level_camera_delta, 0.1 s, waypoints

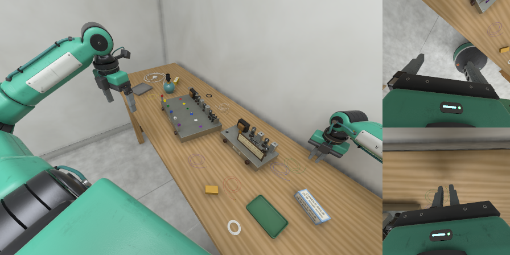R 529 554 396, 0 100 -1, 68 0 -73, 15. L -254 324 470, 0 100 0, 86 0 -52, 110. Base. Camera 606, 0 69 73, 100 0 0

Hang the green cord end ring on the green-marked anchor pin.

R500500500 L500500500500500500500 B500500501
